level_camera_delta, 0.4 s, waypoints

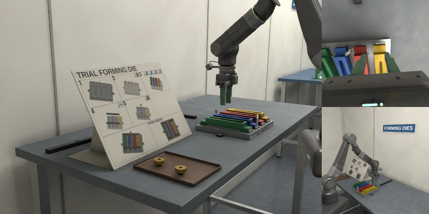R 275 270 1388, 0 100 0, 58 0 81, 45. Base. Camera 358, 0 21 98, 100 0 0

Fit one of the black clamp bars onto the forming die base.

R366504568500499501491 B500500500
